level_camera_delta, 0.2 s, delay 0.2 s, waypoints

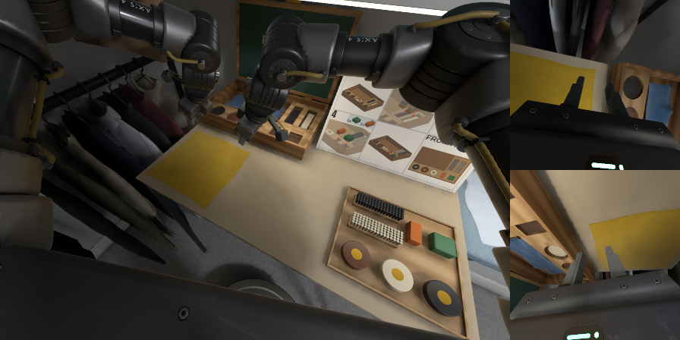R -26 381 430, -26 90 34, -51 16 -84, 38. L -202 381 531, -33 86 38, 53 -16 83, 39. Base. Head 10 52. Camera 1379, 0 79 62, 100 0 0

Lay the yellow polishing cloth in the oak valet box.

R435525435492498506510 L440525435494497510509 B500500500
